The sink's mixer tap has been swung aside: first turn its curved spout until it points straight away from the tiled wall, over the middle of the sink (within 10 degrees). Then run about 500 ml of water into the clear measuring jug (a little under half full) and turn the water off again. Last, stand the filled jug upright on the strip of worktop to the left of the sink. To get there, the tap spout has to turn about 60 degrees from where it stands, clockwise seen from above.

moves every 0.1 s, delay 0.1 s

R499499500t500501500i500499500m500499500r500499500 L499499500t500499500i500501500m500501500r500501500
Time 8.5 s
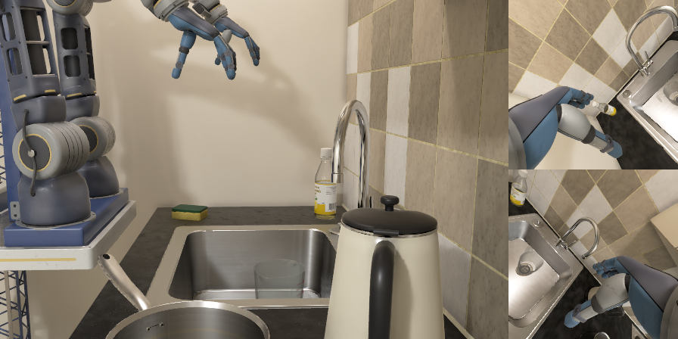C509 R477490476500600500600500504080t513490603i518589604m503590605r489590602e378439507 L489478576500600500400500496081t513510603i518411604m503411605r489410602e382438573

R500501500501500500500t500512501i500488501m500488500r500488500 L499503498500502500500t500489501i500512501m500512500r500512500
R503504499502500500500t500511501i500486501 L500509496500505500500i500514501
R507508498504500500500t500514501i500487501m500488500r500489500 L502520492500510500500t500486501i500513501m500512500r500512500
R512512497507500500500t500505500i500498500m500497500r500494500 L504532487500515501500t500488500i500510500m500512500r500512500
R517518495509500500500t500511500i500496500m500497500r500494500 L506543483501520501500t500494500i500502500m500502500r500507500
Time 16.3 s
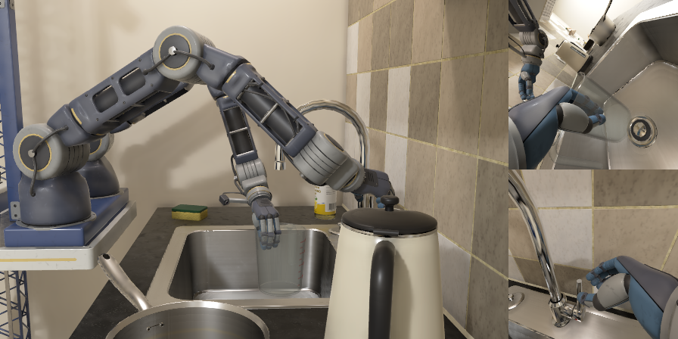C509 R561554499511564576599491494024t512521604i518558606m503558605r490559602e468482487 L506587531509595471473530591000t515465604i518454605m505458604r489458602e464478583

R502512515 L498488501
R500509512 L499492501
R499505507 L499494500499500499500t498471483
R499502503 L499496500
R499500501
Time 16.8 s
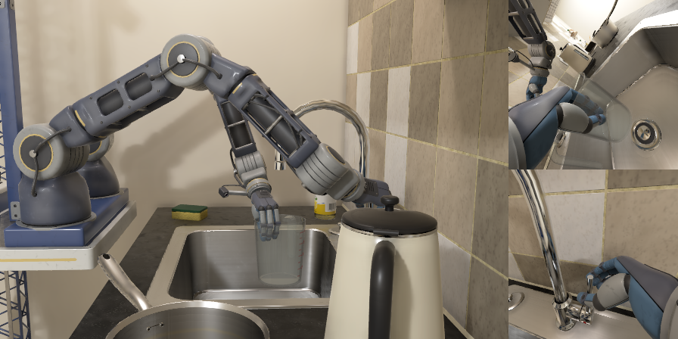C509 R562558504511564576599491493024t512521604i518558606m503558605r490559602e470484489 L506584531509595470473531591000t515465604i518454605m505458604r489458602e462475583

hold
hold
R489500500
R478501500
R473503499
R473507499
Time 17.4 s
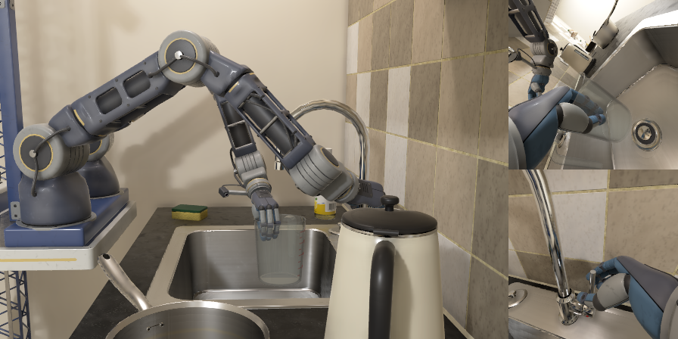C509 R557559504512564576599490493027t512521604i518560606m503563606r490559602e467480489 L506584531509595470473531591000t515465604i518454605m505458604r489458602e463475583

R476510499m500493499
R480511500i500498499m500491498
R487507500m500490498
R494504501m499489498 Lt497471484m499508495
Ri500501500m499488497
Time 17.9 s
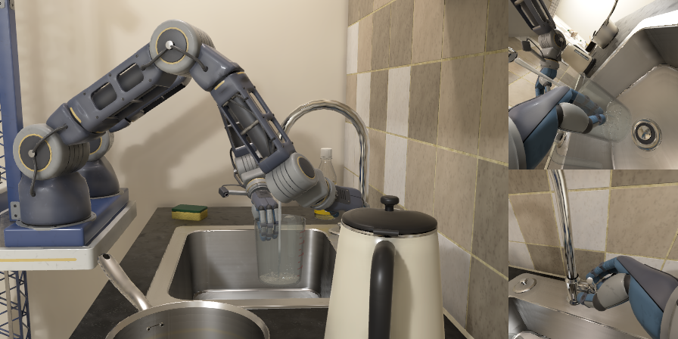C509 R548562504512564576599490493027t512521604i518557605m504564606r490559602e465478487 L506584531509595471473531591000t515465604i518454605m505458604r489458602e463475583

Rm499488497
Rm500488497
Rm500488497
hold
Rm500488496
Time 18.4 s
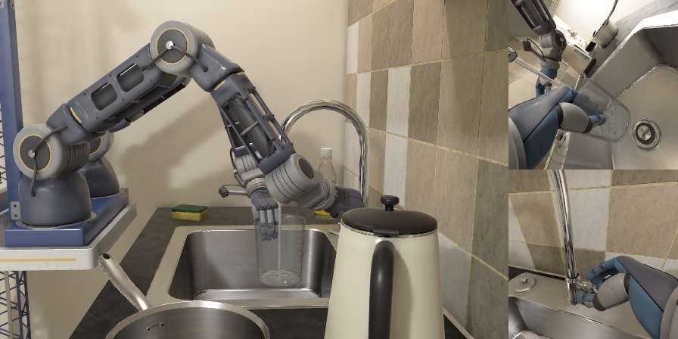C509 R548562504512564576599490493026t512521604i518558605m503560606r490559602e465478487 L506584531509595471473531591000t514465604i518454605m505458604r489458602e463475583

Rm500488496
hold
Rm500488496
hold
Rm501487495
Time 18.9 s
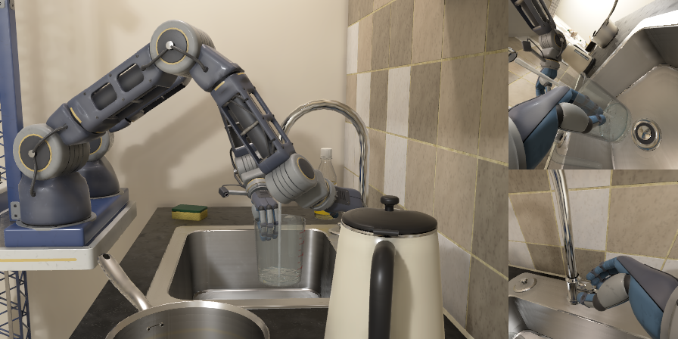C509 R548562504512564576599490493025t512521604i518558605m503560606r490559602e465478487 L506584531509595471473531591000t514465604i518454605m505458604r489458602e463475583

hold
Lt496471483r501505497
hold
hold
hold
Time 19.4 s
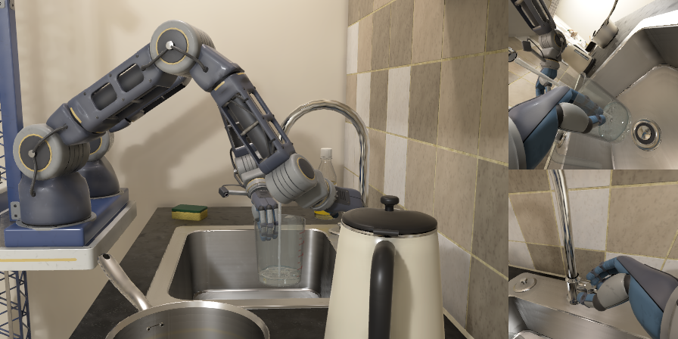C509 R548562504512564576599490493025t512521604i518558605m504559606r490559602e465478487 L506584531509595471473531591000t514465604i518454605m505458604r489458602e463475583

hold
Rm499487495
hold
hold
hold
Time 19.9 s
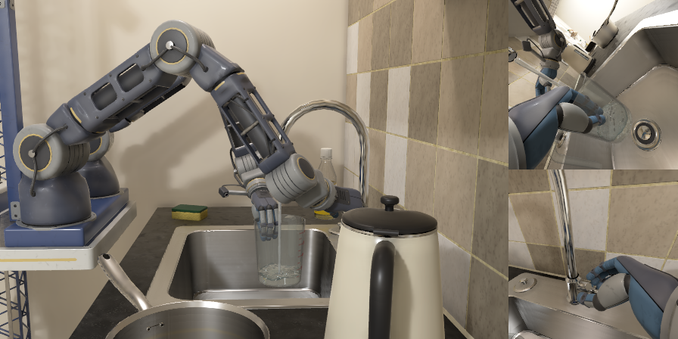C509 R548562504512564576599490493025t512521604i518558605m503559605r490559602e465478487 L506584531509595471473531591000t514465604i518454605m505458604r489458602e463475583

hold
hold
hold
Rm501487494
Rm501486494
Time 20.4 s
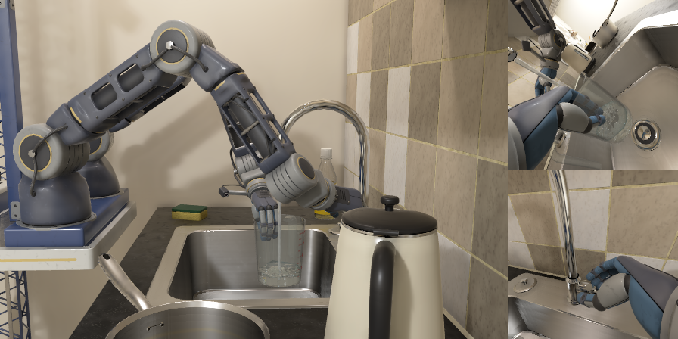C509 R548562504512564576599490493025t512521604i518558605m502559605r490559602e465478487 L506584531509595471473531591000t514465604i518454605m505458604r489458602e463475583

hold
hold
hold
hold
hold
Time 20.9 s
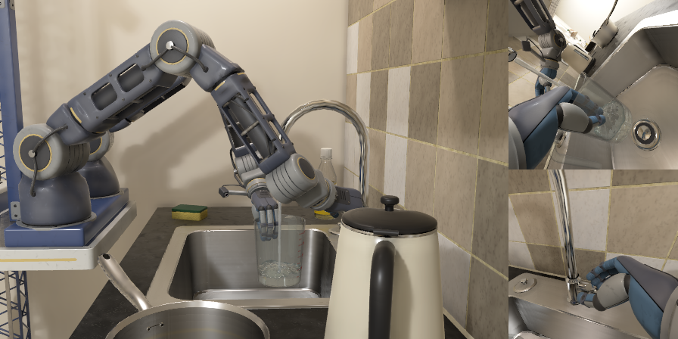C509 R549562504512564576599490493025t512521604i518558605m503559605r490559602e465478487 L506584531509595471472531591000t514465604i518454605m505458604r489458602e463475583

hold
hold
Rm501486494
hold
hold
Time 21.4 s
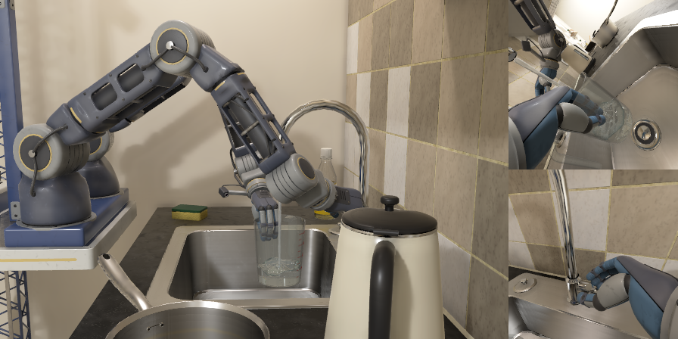C509 R549562504512564576599490493025t512521604i518558605m503558605r490559602e465478487 L506584531509595471472531591000t514465604i518454605m505458604r489458602e463475583

Rm501486495 Lt495471483
hold
Rm500486495
hold
Rm499487495
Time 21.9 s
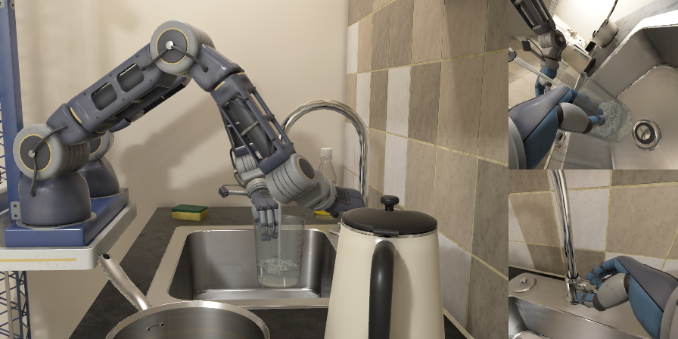C509 R548562504512564576599490493024t512521604i518558605m505557605r490559602e465478487 L506584531509595471472531591000t514466604i518455605m505458604r489458602e463475583

hold
hold
hold
Rm499488495
Rm499488496
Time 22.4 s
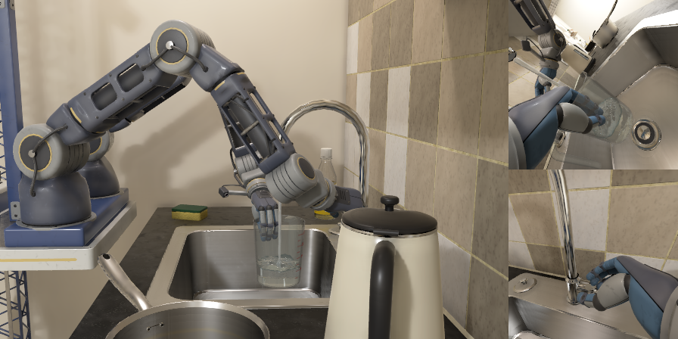C509 R548562504512564576599490493024t512521604i518558605m504557605r490559602e465478487 L506584531509595471472530591000t513466604i518455605m505458604r489458602e463475583

hold
hold
hold
hold
Rm500489496
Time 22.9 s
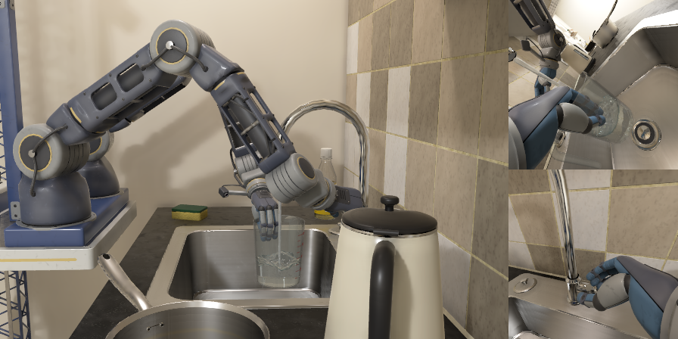C509 R548562504512564576599490493024t512521604i518558605m504557605r490559602e465478487 L506584531509595471472530591000t513466604i518455605m505458604r489457602e463475583

hold
hold
Rm499489496
hold
hold
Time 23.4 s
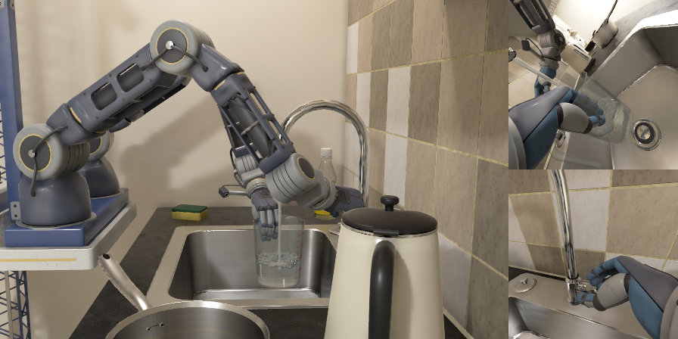C509 R548562504512564576599490493024t512521604i518558605m503557605r490559602e465478487 L506584531509595471472530591000t513466604i518455605m505458604r489457602e463475583

Rm500490496
hold
hold
hold
hold
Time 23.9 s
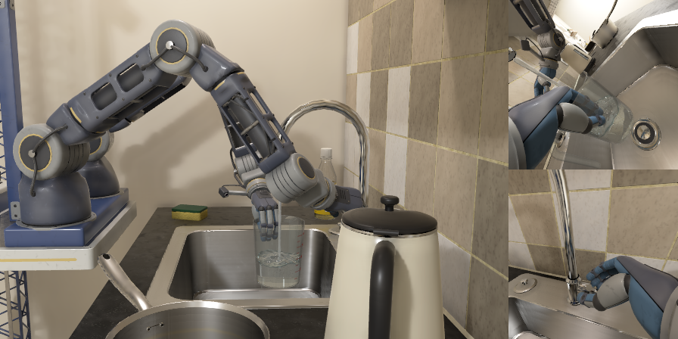C509 R548562504512564576599490493024t512521604i518558605m503557605r490559602e465478487 L506584531509595471472530591000t513466604i518455605m505458604r489457602e463475583

hold
hold
R508499500
R520496500m500491497
R527492501m500497499
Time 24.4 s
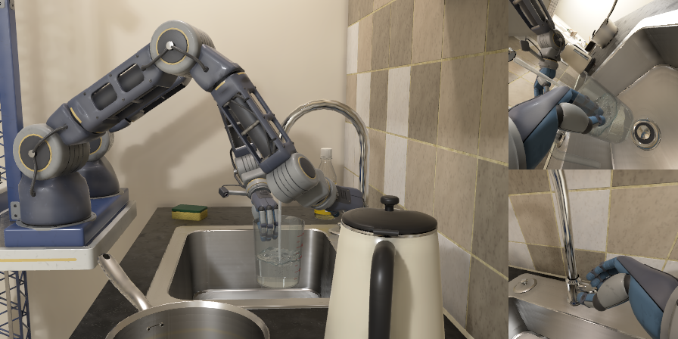C509 R550562504511564576599490493022t512521604i518558605m503553603r490559602e466479488 L506584531509595471472530591000t513466604i518455605m505458604r489457602e463476583

R530489502m500507503
R530491502t502506499m500509503 Lr502507497
R527494502t501508499
R520497501t501510499
R514498500t500511499
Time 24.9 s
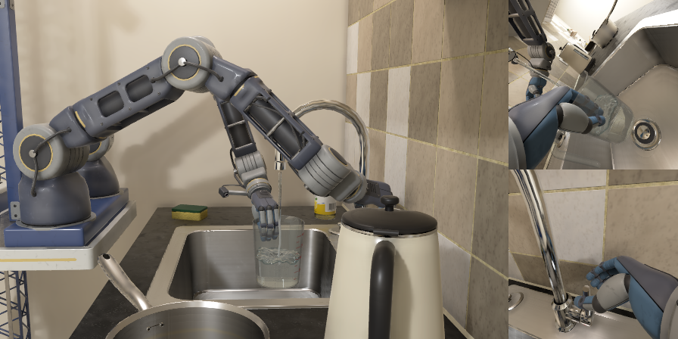C509 R565559505511564576599491494030t513514605i518558605m503557605r490559602e471488489 L506584531509595471472530591000t513466604i518455605m505457604r491457603e463476583

Rt500512498 Lr500506497
Rt499513498
Rt498516498
Rt498517497 Lr501508496
Rt498509498i500508500m500509500r500508500 L499497501
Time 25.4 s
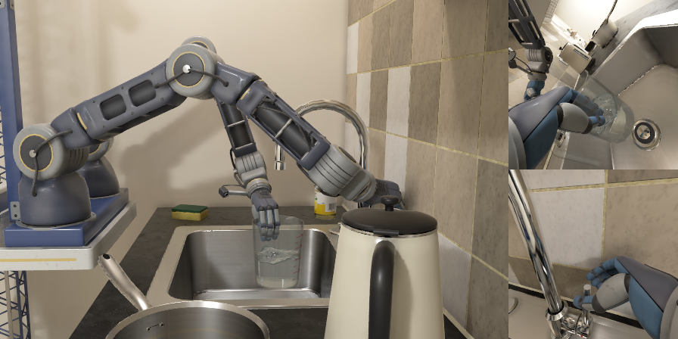C509 R568559505511564576599491494031t514514605i518558605m503558605r490559602e472489489 L506584531509595471472530591000t513466604i518455604m505457604r490456603e463476583

R500498498t497495500i500520500m500520500r500516500 L499493503499498499500
R497497497t497490500i500521500m500519501r500517501 L498488507499496500500
R493494492t497488500m500515500r500515500 L497479513499493500500
R489490488t499489500m501510500r500509499 L496472518500490499500
R485485483500501499500t501492499m501504499 L495463523500488499500
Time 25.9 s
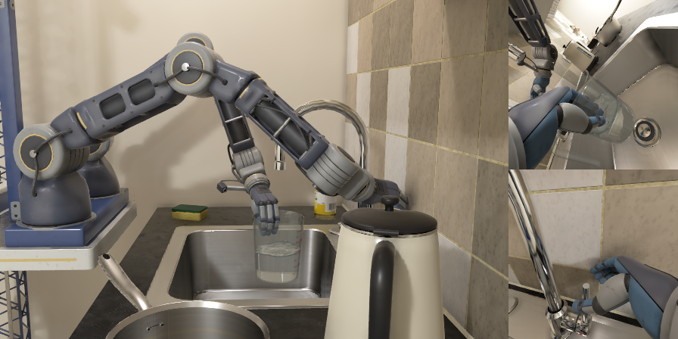C509 R566557503511564576599491493062t511504605i518579605m503578606r489578603e470486488 L506578536511595472465530589000t513466604i518456604m505457604r490456603e457468585

R481481479 L495460527500486499500
R475478477500500500500e486479494 L495464531500484499500
R470478478e483476495 L494470534500484500500
R464478480e479474495 L494479538500483500500
R458479482 L494486542500483499500
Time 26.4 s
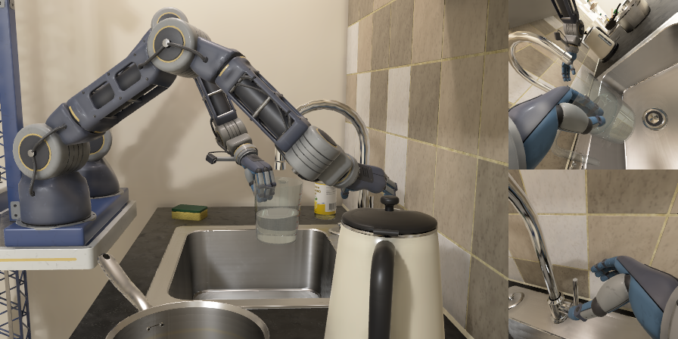C509 R553547491512564576599490492070t512498604i518580605m504581605r489581602e461473484 L504561552518596478442528576000t513466604i518456604m505457604r490456603e439454587

R456481484 L493493545500482499500t498470483
R457481483 L493496547500482499500
R461483485 L493498547500482499500
R466485488 L493498547500482498500
R476489492 L493498547500481498500
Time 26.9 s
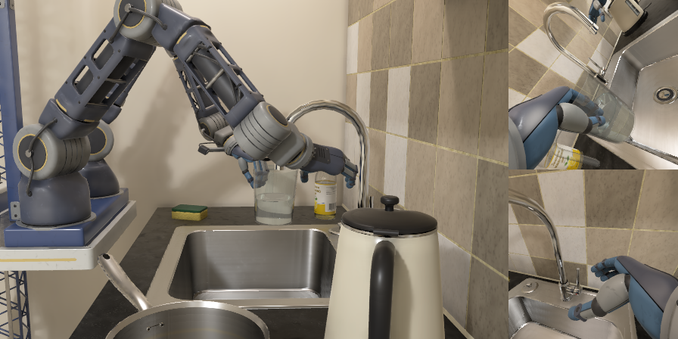C509 R531538483512564576599490492070t512498604i518580605m504581605r489581602e447460483 L501560577524596486420528552000t513466604i518456604m505457604r490457603e432450591

R485493495 L493499547500481499500
R492496497 L493499545500483499500
L493501543500485499500
L494504537500488499500
L496507530500491499500
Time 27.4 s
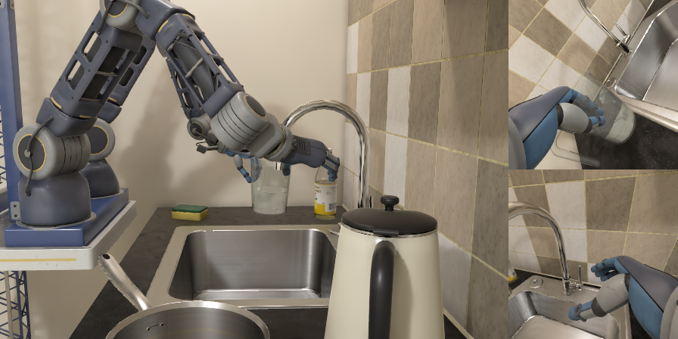C509 R526535481512564576599490492070t512498604i518580605m504581605r489581602e445459482 L497561602528596494407528524000t513466604i518456604m505457604r490457603e431451596

L497509521501495499500
L497511514
L498510508
L498507504500500498500
L499503501
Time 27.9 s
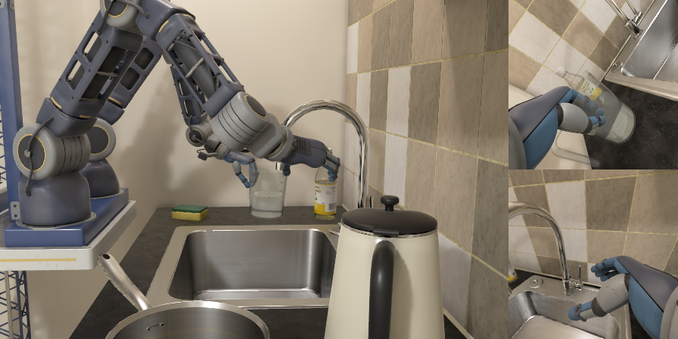C509 R526535481512564576599490493070t512498604i518580605m504581605r489581602e445459482 L497568611528596497406528519000t513466604i518456604m505457604r490457603e436455601

L499502500
hold
hold
hold
L499497500500500499500
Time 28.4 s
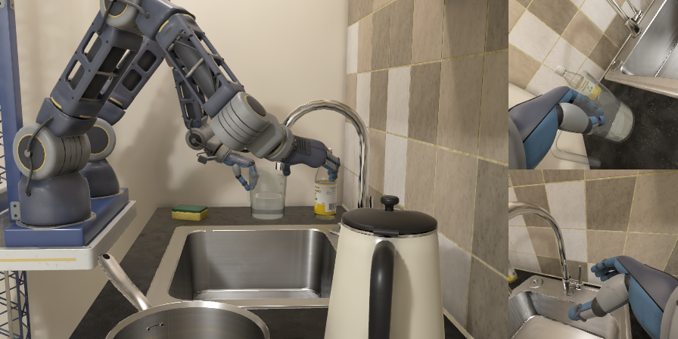C509 R526535481512564576599490493070t512498604i518580605m504581605r489581602e445459482 L497569611529596497406529519000t513466604i518455605m505457604r490457603e437456601

hold
hold
hold
L499497500500500499500t499471484r501508496
hold
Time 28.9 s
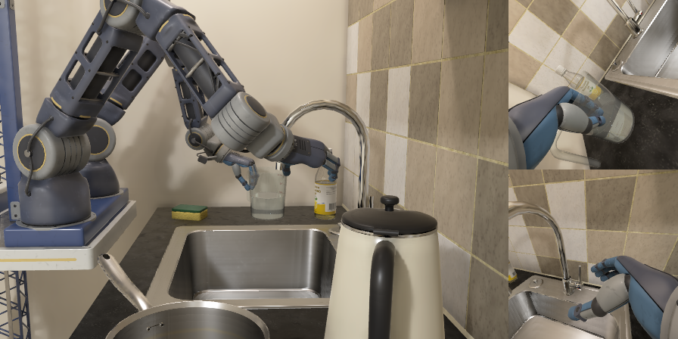C509 R526535481512564576599490493070t512498604i518580605m504581605r489581602e445459482 L497569611529596496406529518000t513466604i518455605m505458604r490457602e437456601

hold
hold
L499500500501500502500t498478490i499512495m499506497r501506497
L499501499502500503500t499493498i500503499m500502499r500502499
L499500499502500504500t500501500i500499500m500499500r500499500
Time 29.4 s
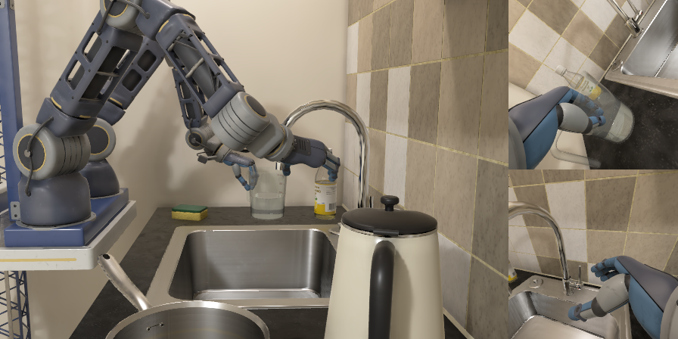C509 R526535481512564576599490493070t512498604i518580605m504581605r489581602e445459482 L497569611528596497406528518000t514466604i518455605m505458604r490457602e437456601

L499500499501500506500t499503500i500497500m501496500r500496500
L498500499501500506500t499506500i500495500m501494500r500494500
L498500499502500506500t498519499i500482499m501480500r500481500
L499499500502500506500t499521500i500476499m499479501r500479500
L500496500502500506500t499515500i498480499m498484501
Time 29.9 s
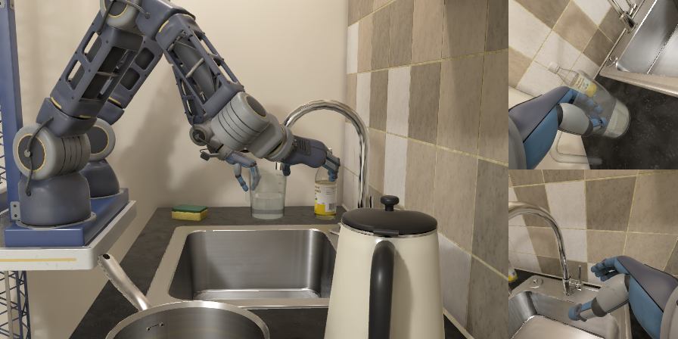C509 R526535481512564576599490493070t512498604i518580605m504581605r489581602e445459482 L496569610517599500403517519020t513477604i519444605m506445605r490446603e435454598

R499499500 L499487500501500504500i499493500m498493500r500491499
L497477500501500502500i499502501
L497469501m499499500r499499500
L497464500
L493463500
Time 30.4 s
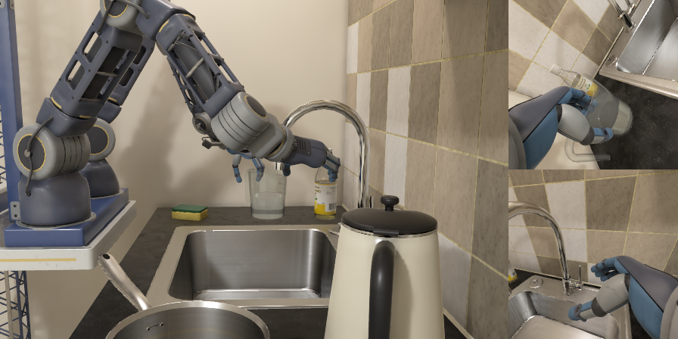C509 R526535481512564576599490493070t512498604i518580605m504581605r489581602e445459482 L496559611512599502403511519042t512488604i518433605m504434605r490433602e425447593

L488463500
L478463498
L471464497
L473470497
L480479498
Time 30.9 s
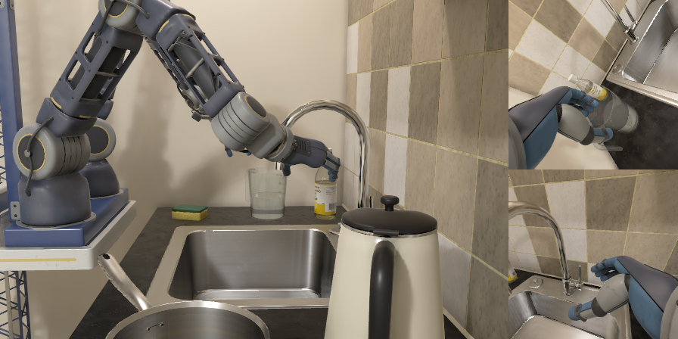C509 R526535481512564576599490493070t512498604i518580605m504581605r489581602e445459482 L487541610512599502403511519042t512488604i518433605m503433605r489433602e408441585

L489490499
L496497500
hold
hold
L499499500
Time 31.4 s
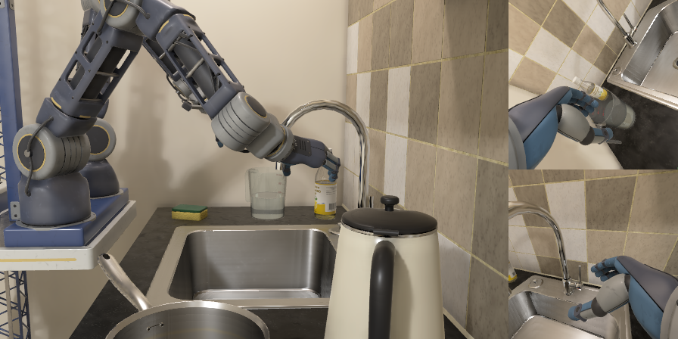C509 R526535481512564576599490493070t512498604i518580605m504581605r489581602e445459482 L482535609512599502402511519042t512488604i518433605m503433605r489433602e401439581

hold
hold
hold
hold
hold
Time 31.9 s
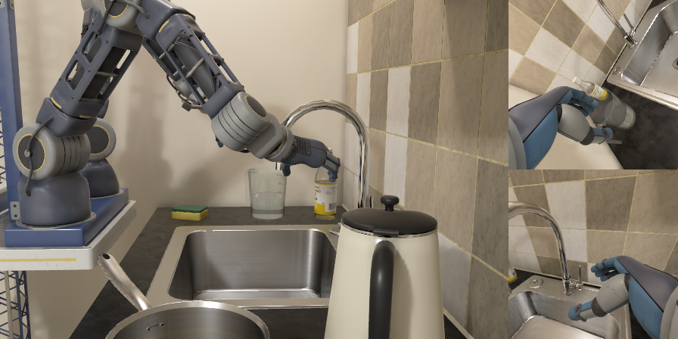C509 R526535481512564576599490493070t512498604i518580605m504581605r489581602e445459482 L482535609512599502403511519042t512488604i518433605m503433605r489433602e401439581

hold
hold
hold
hold
hold
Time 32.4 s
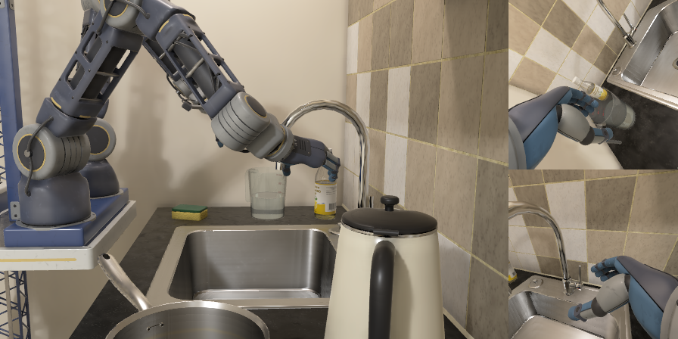C509 R526535481512564576599490493070t512498604i518580605m504581605r489581602e445459482 L482535609512599502403511519042t512488604i518433605m503433605r489433602e401439581

hold
hold
hold
hold
hold
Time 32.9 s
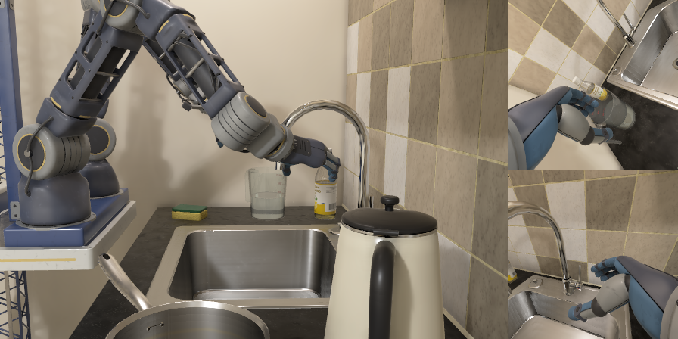C509 R526535481512564576599490493070t512498604i518580605m504581605r489581602e445459482 L482535609512599502403511519042t512488604i518433605m503433605r489433602e401439581

done
